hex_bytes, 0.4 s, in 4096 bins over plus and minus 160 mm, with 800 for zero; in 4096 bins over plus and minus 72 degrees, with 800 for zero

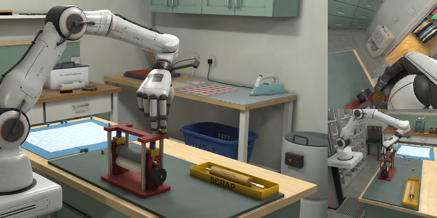R -1 421 1663, 2 100 0, -27 1 -96, 20, tips 20 45 176, 34 85 178, 9 87 178, -15 60 80, -31 59 72. Base. Camera 660, 0 21 98, 100 -1 0

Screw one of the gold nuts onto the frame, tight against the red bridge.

80D8038038097FED09F67800800800800800800800800800800800800800800800800800800
